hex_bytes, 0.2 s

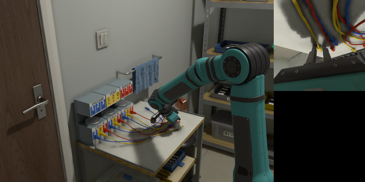R 199 754 1289, 48 84 25, -47 0 88, 20. Base. Camera 769, -1 39 92, 100 2 0

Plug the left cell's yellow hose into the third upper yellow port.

800800800800800800FEE800800800
